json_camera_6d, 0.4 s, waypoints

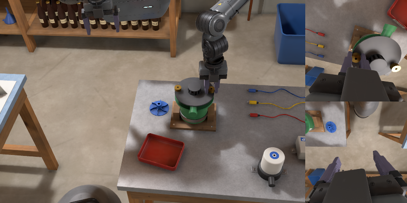R -180 -265 1347, 6 67 74, -100 10 0, 94. L 217 -47 1374, 6 66 75, -100 3 6, 24. Base. Camera 1973, -6 -67 -74
{"right": {"position": [-0.180, -0.265, 1.347], "rotation": [0.073, 0.739, -0.670, -0.995, 0.096, -0.002], "gripper": 0.094}, "left": {"position": [0.217, -0.047, 1.374], "rotation": [-0.015, 0.748, -0.663, -0.998, 0.031, 0.057], "gripper": 0.024}, "base": [0.000, 0.000, 0.000]}

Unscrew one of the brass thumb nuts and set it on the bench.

{"right": {"position": [-0.180, -0.264, 1.348], "rotation": [0.073, 0.739, -0.670, -0.995, 0.096, -0.003], "gripper": 0.094}, "left": {"position": [0.217, -0.047, 1.374], "rotation": [0.026, 0.746, -0.665, -0.998, 0.061, 0.029], "gripper": 0.034}, "base": [0.000, 0.000, 0.000]}
